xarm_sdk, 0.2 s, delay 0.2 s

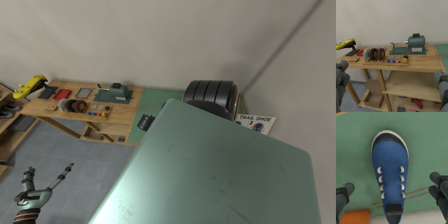R 314 -332 937, 7 -40 -91, 99 17 0, 116, tips 0 -67 146, 12 66 147, -12 65 147. L 588 135 1075, 62 -76 -19, -78 -59 -20, 126, tips 0 75 145, 12 -74 147, -12 -74 147. Base. Head -62 57. Camera 84 -61 1649, 25 -48 -84, -89 -46 0
right.set_servo_cartesian([314.4, -331.6, 937.1, 180.0, 24.0, 99.8])
right.set_gripper_position(779)
right.move_thumb(0.0, -67.2, 145.6)
right.move_index(11.5, 65.6, 147.0)
right.move_middle(-11.5, 65.4, 147.0)
left.set_servo_cartesian([588.4, 134.7, 1074.7, -133.3, -73.8, -98.8])
left.set_gripper_position(850)
left.move_thumb(0.0, 75.1, 145.4)
left.move_index(11.5, -74.1, 146.5)
left.move_middle(-11.5, -74.1, 146.5)
base.move(0.0, 0.0, 0.0)
head.move(-62.4, 57.2)

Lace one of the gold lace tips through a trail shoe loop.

right.set_servo_cartesian([317.8, -360.1, 950.4, 179.7, 22.4, 105.2])
right.set_gripper_position(622)
right.move_thumb(0.0, -54.2, 145.6)
right.move_index(11.5, 53.9, 147.0)
right.move_middle(-11.5, 53.8, 147.0)
left.set_servo_cartesian([588.6, 135.0, 1074.7, -133.1, -73.7, -99.0])
head.move(-62.3, 57.2)
